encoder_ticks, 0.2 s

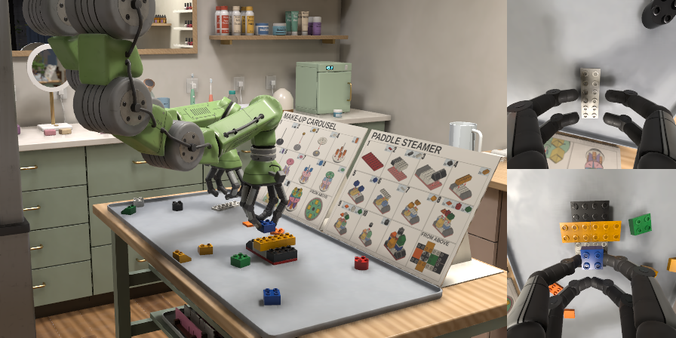R joints -25 -1 48 55 135 127 -21, 490 -7 898, 0 0 -100, -100 -1 0, 25, tips 18 -19 146, 18 22 146, -18 4 142, -18 -6 142. L joints 19 32 6 54 143 113 50, 582 369 854, 0 0 -100, -28 96 0, 34, tips 19 25 130, 18 -25 131, -18 -25 130, -18 25 131. Torso joints 797. Base. Camera -249 -1289 1348, 48 85 -21, 87 -49 0
1764,2036,2589,2674,3585,3489,1812,25,18,-19,146,18,22,146,-18,4,142,-18,-6,142,2263,2414,2116,2664,3678,3329,2621,34,19,25,130,18,-25,131,-18,-25,130,-18,25,131,797,0,0,2048

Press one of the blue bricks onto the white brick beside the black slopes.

1765,2034,2590,2676,3587,3488,1812,10,18,5,135,18,-13,129,-18,-14,131,-18,13,131,2263,2415,2115,2663,3679,3328,2621,34,19,25,130,18,-25,131,-18,-26,130,-18,25,131,797,0,0,2048
